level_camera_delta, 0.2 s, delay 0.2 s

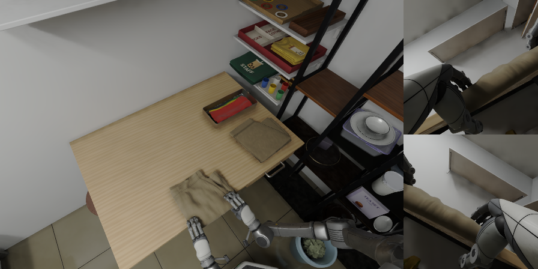R 155 1106 327, -63 41 67, -23 -91 34, 71, tips 12 7 134, 25 95 135, 7 95 135, -11 95 131. L -13 1107 214, -38 40 83, 23 91 -34, 72, tips 11 -7 134, 25 -95 135, 7 -95 136, -12 -95 132. Base. Camera 1087, 1 83 56, 100 -2 0

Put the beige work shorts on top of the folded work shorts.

R500496500500500500489t501506500i500493500m500495500r500494500 L500496499500500500489t501496500i500507501m499506500r500505500 B500500500
